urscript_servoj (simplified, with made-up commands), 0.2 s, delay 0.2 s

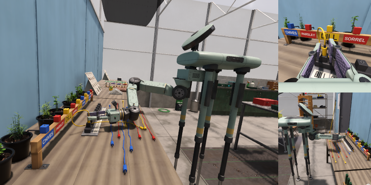R joints 27 96 -112 118 -9 -75 -68, 824 270 901, 96 28 -4, 28 -96 2, 22. Torso joints 610. Base. Camera 682 1023 1174, -14 -98 -16, -99 13 8
servoj([0.4637, 1.6717, -1.9609, 2.0605, -0.1600, -1.3146, -1.1955])
rq_move(209)
set_torso([0.610])
set_base([0.000, 0.000, 0.0000])

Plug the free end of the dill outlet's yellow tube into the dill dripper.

servoj([0.4789, 1.6766, -1.9591, 2.1048, -0.1592, -1.3427, -1.2010])
set_base([0.000, 0.000, -0.0002])
